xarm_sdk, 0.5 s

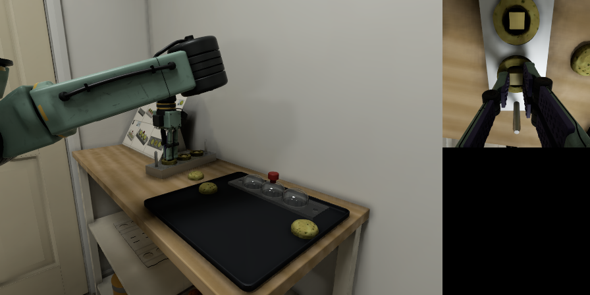R 660 260 66, 0 0 -100, 22 -98 0, 17. Base. Camera 298 -487 281, 60 76 -23, 78 -62 0
arm.set_servo_cartesian([660.3, 259.7, 65.7, 180.0, 0.0, 12.7])
arm.set_gripper_position(123)
base.move(0.0, 0.0, 0.0)

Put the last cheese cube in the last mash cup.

arm.set_servo_cartesian([660.3, 259.4, 62.3, 180.0, -0.1, 12.7])
arm.set_gripper_position(229)
